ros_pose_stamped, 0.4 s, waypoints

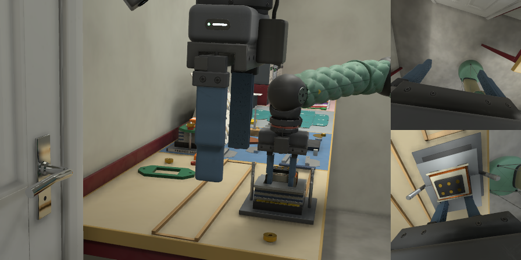R 620 -255 84, 0 -1 -100, -100 0 0, 38. L 605 469 321, 0 0 -100, 0 -100 0, 110. Base. Camera 518 893 422, 26 -95 -19, -96 -27 4
right_pose: {position: {x: 0.6203, y: -0.2554, z: 0.0836}, orientation: {x: 0.706, y: -0.709, z: 0.003, w: 0.003}}
right_gripper: {position: 0.0376}
left_pose: {position: {x: 0.6051, y: 0.4694, z: 0.3207}, orientation: {x: 1.000, y: 0.000, z: -0.001, w: 0.000}}
left_gripper: {position: 0.1100}
base: {forward: 0.0000, left: 0.0000, turn_left: 0.000}

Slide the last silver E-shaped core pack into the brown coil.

right_pose: {position: {x: 0.6209, y: -0.2548, z: 0.0837}, orientation: {x: 0.706, y: -0.708, z: 0.003, w: 0.003}}
right_gripper: {position: 0.0526}
left_pose: {position: {x: 0.6052, y: 0.4697, z: 0.3208}, orientation: {x: 1.000, y: 0.000, z: -0.001, w: 0.000}}
